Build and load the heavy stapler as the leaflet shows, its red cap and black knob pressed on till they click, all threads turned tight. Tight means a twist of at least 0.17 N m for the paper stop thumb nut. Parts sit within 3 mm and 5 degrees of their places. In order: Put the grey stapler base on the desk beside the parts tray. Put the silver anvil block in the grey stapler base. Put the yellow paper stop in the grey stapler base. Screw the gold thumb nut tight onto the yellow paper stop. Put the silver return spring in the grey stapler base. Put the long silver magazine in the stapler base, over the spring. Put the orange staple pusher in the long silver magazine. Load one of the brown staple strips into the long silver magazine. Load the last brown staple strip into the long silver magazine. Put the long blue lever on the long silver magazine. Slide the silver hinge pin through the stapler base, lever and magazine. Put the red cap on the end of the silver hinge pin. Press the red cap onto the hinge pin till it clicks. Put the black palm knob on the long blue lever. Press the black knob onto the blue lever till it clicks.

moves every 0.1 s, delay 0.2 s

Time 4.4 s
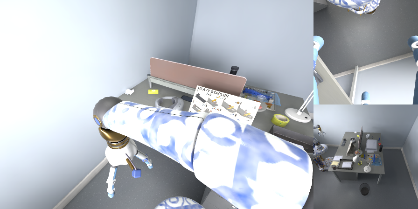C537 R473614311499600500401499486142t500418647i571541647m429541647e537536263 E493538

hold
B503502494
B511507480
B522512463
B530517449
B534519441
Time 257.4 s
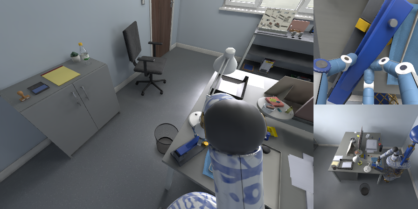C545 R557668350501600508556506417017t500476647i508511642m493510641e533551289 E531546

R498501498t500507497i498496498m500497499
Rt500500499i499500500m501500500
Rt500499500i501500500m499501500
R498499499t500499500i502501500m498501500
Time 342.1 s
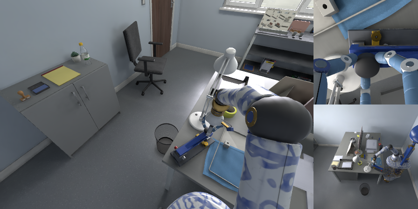C545 R572662362501600499400501496038t500476646i524513646m473515646e558555295 E531546

Rt500512495i484491492m515491494
Rt500513495i482490491m517490493
Rt500514495i481489491m517489493
R500501500
R500503500
R500503500
R499502499
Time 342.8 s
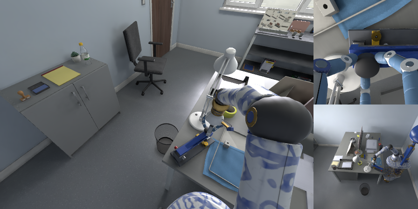C545 R572662362501600499400501496038t500476646i523512646m473514646e558555295 E531546

Rt500512495i484492493m515491494
R500501500t500511496i487493494m513493495
Rt500512495i485492493m515492494
Rt500514494i483491492m517490493
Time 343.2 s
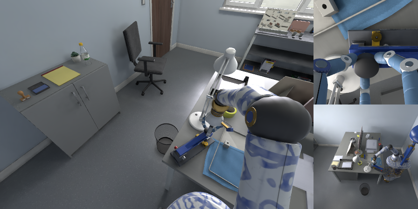C545 R572662362501600499400501496038t500475646i523512646m473514646e558555296 E531546

Rt500511496i486493494m513492495
Rt500504499i495497499m505497499
Rt500499500i501500500m499500500
Rt500499500i501501500m499501500
Rt500498500i501501500m498501500
Rt500498500i502501500m498501500
Rt500493500i505503500m495503500
Rt500492500i506505500m495504500
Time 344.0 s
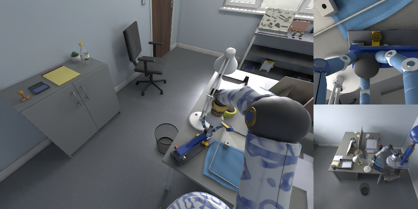C545 R572663362501600499400501496043t500473647i525513646m471515646e558555296 E531546

Rm497503500
Ri502503500m501501500
hold
hold
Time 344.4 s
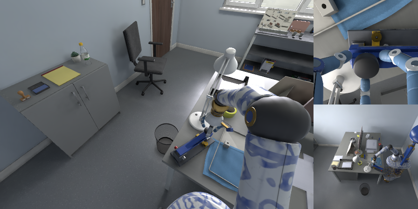C545 R572663362501600499400501496056t500465647i531517646m467518646e558555296 E531546

R500491500
R499482500t500504499i498499500m502499500
R496475499499500499500t500509499i493496500m506496500
R491472497497500498500t500512500i490494500m510494500
R477479494492499496500t500511500i490494500m510494500
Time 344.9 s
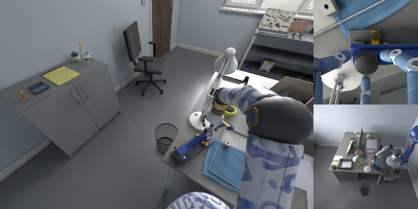C545 R572659362501600499400501496055t500465647i530518646m469518646e558554294 E531546

R462488491488499493500t500504500i496497500m508495500
R454498489486499491500t500503500i496498500m504498500
R452503488485499490500t500502499i497498499m502499499
R452506488484499490500t500510496i488493494m510495495
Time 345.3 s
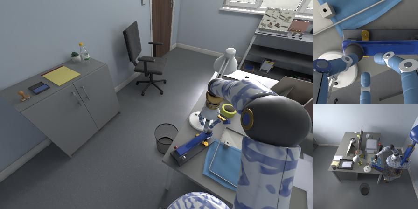C545 R560650358510599486401509495031t500477646i521512647m479511646e549553294 E531546

R452506488484499491500t500502499i497498499m503498499
R452507488485500491500t500507498i491495496m510494496e467526519
R453509488485500491500t500496502i503502502m497502502e466530519
R458517489486499492500t500496502i505503503m496503503
